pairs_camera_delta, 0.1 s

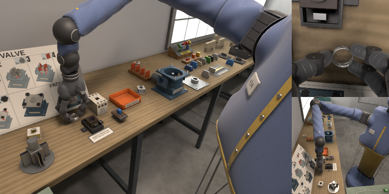R -310 75 849, -11 84 54, -71 32 -63, 25, tips 0 -24 177, 15 25 178, -15 24 178. Base. Camera 1424, 10 -84 -54

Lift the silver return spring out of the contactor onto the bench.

position x=+0 y=+1 z=+1 grip=+3 thumb thumb_x=+0 thumb_y=-2 thumb_z=+0 index index_x=+0 index_y=+2 index_z=+0 middle middle_x=+0 middle_y=+2 middle_z=+0 | base forward=+0 left=+0 turn_left=+0.0
